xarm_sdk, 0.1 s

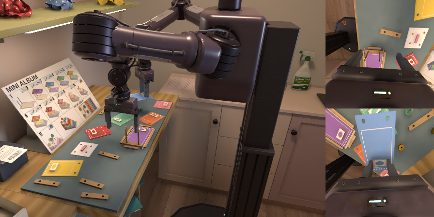R 402 -200 129, 0 0 -100, 69 -73 1, 39. L 393 113 119, 0 0 -100, 100 -2 0, 100. Base. Camera 68 868 615, 20 -87 -46, -97 -23 2
right.set_servo_cartesian([402.4, -199.8, 128.5, 179.7, 0.0, 43.4])
right.set_gripper_position(299)
left.set_servo_cartesian([392.9, 113.1, 119.0, 179.8, -0.2, 88.9])
left.set_gripper_position(774)
base.move(0.0, 0.0, 0.0)

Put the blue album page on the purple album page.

right.set_servo_cartesian([388.7, -138.3, 128.7, 180.0, 0.2, 62.2])
right.set_gripper_position(218)
left.set_servo_cartesian([427.6, 158.8, 117.9, 180.0, 0.1, 89.5])
base.move(0.0, 0.1, 0.0)
